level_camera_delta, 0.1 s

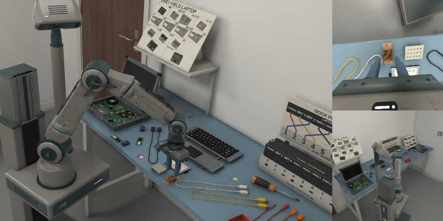R 104 961 1235, 0 100 0, -64 0 77, 38. Base. Camera 1013, 4 48 87, 100 -8 0

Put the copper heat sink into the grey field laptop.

R499503500 B500500500
